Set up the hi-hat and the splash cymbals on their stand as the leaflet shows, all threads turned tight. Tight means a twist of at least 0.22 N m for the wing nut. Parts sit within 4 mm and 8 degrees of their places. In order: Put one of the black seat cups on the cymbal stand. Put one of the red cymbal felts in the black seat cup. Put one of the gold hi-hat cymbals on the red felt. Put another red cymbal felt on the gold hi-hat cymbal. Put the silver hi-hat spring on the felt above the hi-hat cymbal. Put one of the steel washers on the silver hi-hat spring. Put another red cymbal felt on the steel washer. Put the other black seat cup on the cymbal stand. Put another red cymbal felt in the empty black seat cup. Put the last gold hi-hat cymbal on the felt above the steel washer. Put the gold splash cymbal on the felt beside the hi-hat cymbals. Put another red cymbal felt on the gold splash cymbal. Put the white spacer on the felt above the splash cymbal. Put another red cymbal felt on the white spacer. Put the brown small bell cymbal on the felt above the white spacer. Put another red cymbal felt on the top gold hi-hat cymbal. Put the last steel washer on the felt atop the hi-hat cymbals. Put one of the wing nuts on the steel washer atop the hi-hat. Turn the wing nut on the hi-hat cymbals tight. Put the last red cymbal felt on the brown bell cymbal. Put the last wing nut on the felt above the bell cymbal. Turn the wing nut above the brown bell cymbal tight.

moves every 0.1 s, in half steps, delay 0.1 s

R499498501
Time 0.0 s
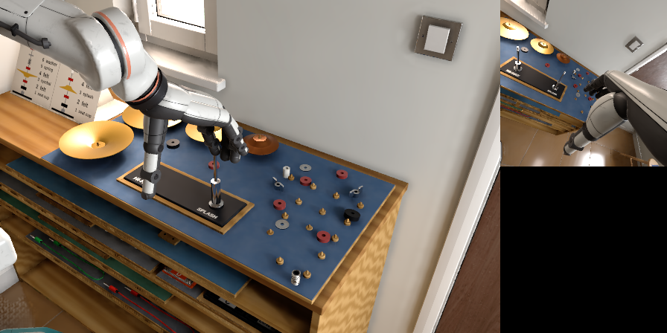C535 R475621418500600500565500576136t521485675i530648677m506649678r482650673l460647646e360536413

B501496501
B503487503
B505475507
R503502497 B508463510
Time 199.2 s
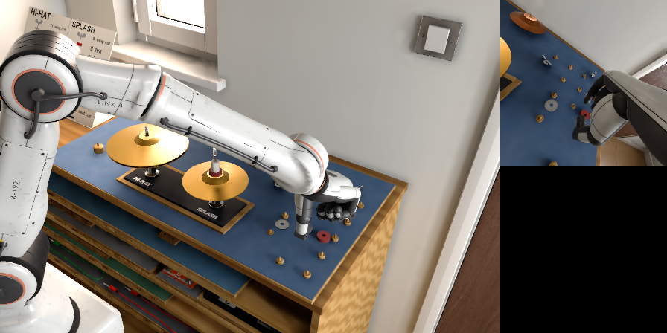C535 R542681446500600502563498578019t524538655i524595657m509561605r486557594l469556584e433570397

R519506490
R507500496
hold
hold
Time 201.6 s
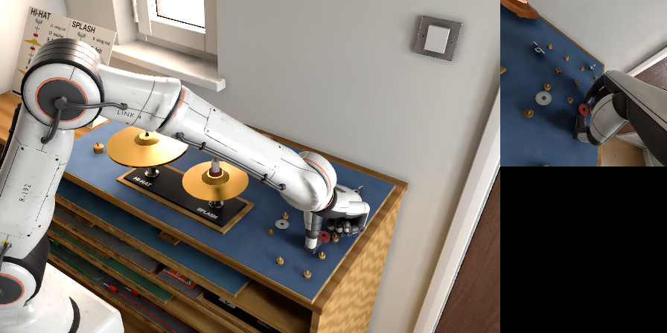C535 R546688444502600502564497577019t524538654i524595656m509561605r486557594l470555585e440573397

Ri500496500
Ri500496500
Rt500502500i500496500
Rt500499500i500500501
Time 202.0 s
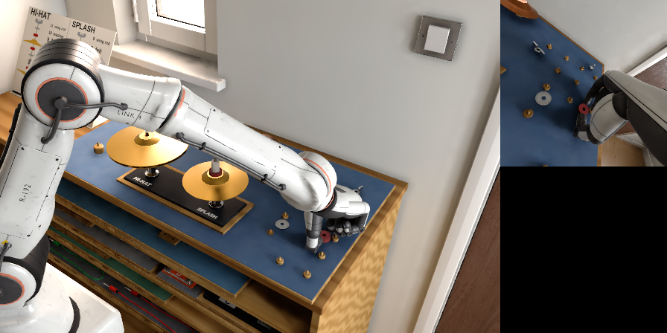C535 R546688444502600502564497577013t524542654i525591656m509561605r486557594l470555585e440573397

Rt500500499i500499499m500500499r500500499l500500499
Rt500502499i500497499m500500496r500500496l500500496
R497496500m500499495l501500496
R496486501t500503500m500500495r500500496l501501496
R477464508t500503499i500497499m500500495r500500496l501501496
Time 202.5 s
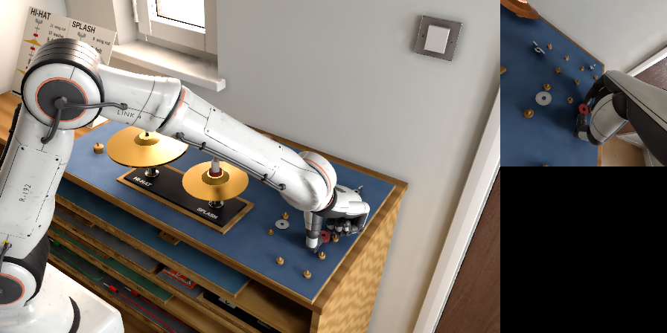C535 R546688444502600502564497577012t524542654i525589656m509561601r486557590l470555581e440573397

R457444516501498499500m500500495r500500496
R440430522500496500500t501503499m500500496r500501496l500501497
R430424523500494500500m500500496r500501496l500501497
R426422525500492500500i501497499m500501497
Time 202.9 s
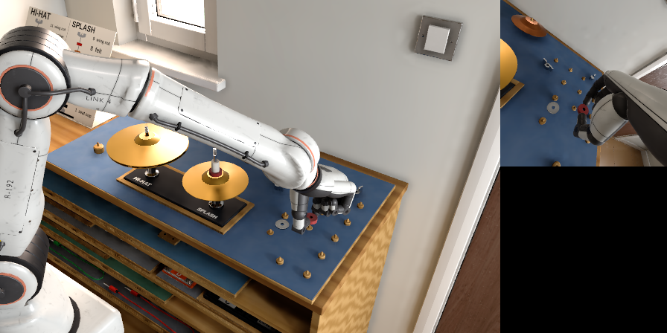C535 R536676448503600502563496578011t524543654i525589656m509561595r486557586l470557577e429569396

R423424525500490503500m500501497r499501497l500501498
R423426525499490504500
R423430525500490503500
R418432527500490503500t500503499i500497499m500501499r500502499
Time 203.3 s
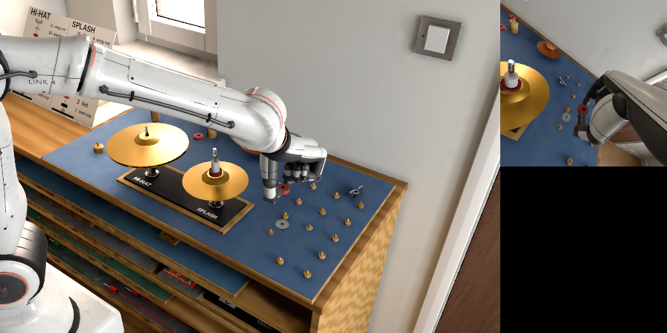C535 R520659453503600502557496582011t525543654i525589656m509562592r486558582l469558574e412565393

R415436527500490503500
R411442531500490503500
R410450534500490503500
R413464537500492503500
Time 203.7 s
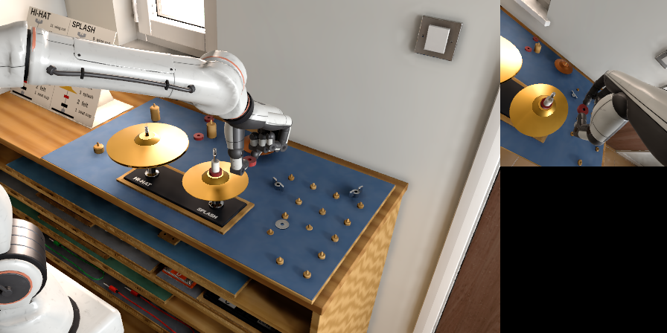C535 R501646460503600503551496586011t525543654i525588656m509563591r486560582l469558574e395564388

R422478537500494503500
R440492530500496503500
R463500522
R481504513500498503500
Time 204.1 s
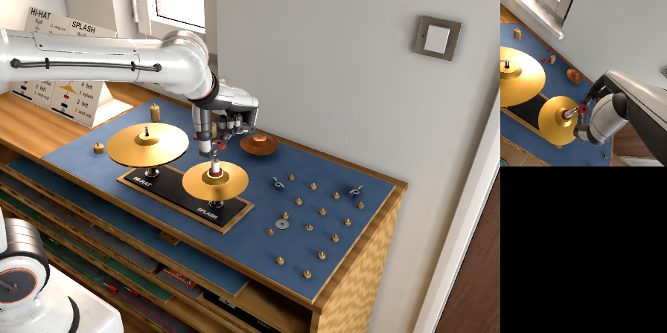C535 R486643467503600502548497588011t525543654i525588656m509563591r486560582l469558574e386566381

R491500506
R496498501
hold
R500500500
hold
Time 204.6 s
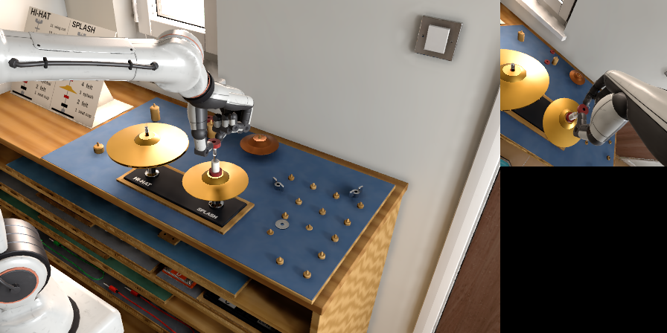C535 R484643468502600502548497588011t525543654i525588656m509563591r486560582l469558574e385566380

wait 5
R501500499
hold
hold
hold
R501502499
R500504497
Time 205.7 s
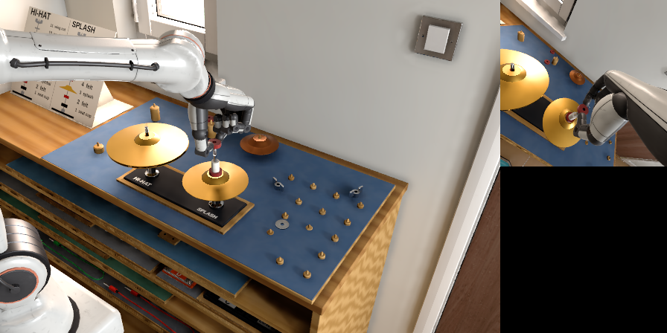C535 R485643468502600502548497588011t525543654i525588656m509563591r486560582l469558574e386566381

R500506497
R501506499
R501508499
R500510500
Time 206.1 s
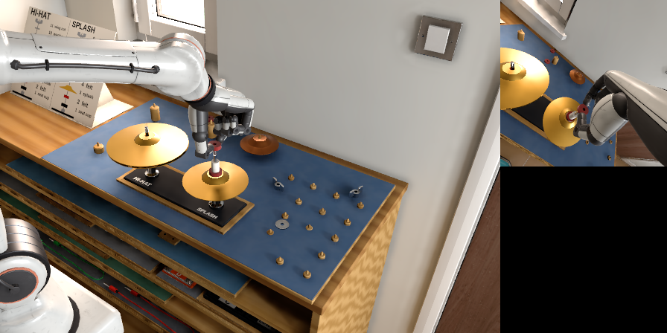C535 R485644468502600502548497588011t525543654i525588656m509563591r486560582l469558574e386566381

R499510499
R499508499
R500506500
hold
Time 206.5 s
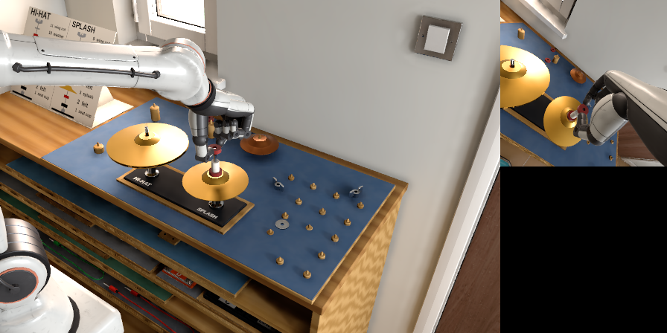C535 R485646468502600502548497588011t525543654i525588656m509563591r486560582l469558574e386566381

hold
hold
R500512497
R500526497
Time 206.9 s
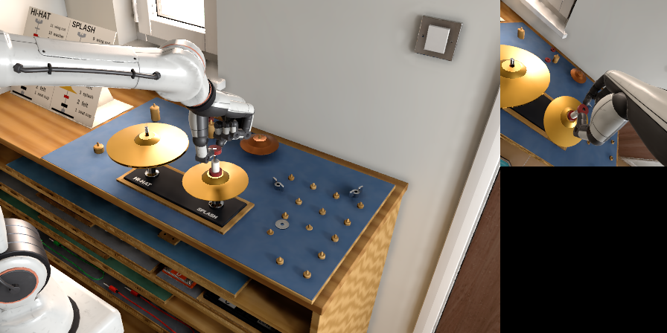C535 R485647468502600502548497588011t525543654i525588656m509563591r486560582l469558574e386566381

R500530500
R499522499
R499510499
hold
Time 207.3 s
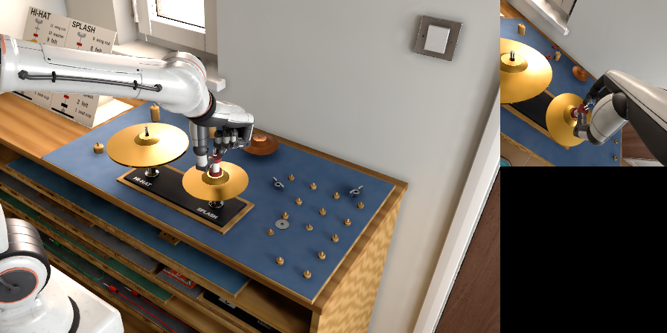C535 R485653468502600502548497588011t525543654i525588656m509563591r486560582l469558574e387565382

R500500500
hold
Rt500502500
Rt500501500i500499500
